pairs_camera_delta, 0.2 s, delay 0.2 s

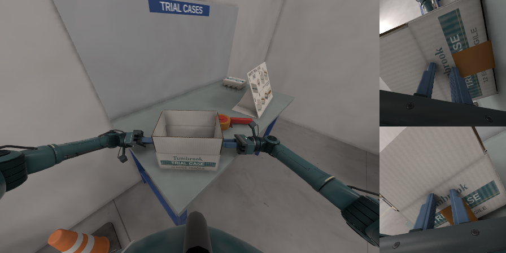R 132 71 549, -100 -3 5, 5 -27 96, 24. L -139 65 559, 100 3 -3, 2 30 95, 25. Base. Camera 478, 0 -79 -62

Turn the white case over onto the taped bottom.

R: position x=+23 y=-4 z=-6 rotation rx=+0.0 ry=-0.5 rz=+0.0 grip=-1 | L: position x=-23 y=-6 z=-3 rotation rx=-0.1 ry=-0.3 rz=+0.3 grip=-1 | base forward=+0 left=+0 turn_left=+0.0
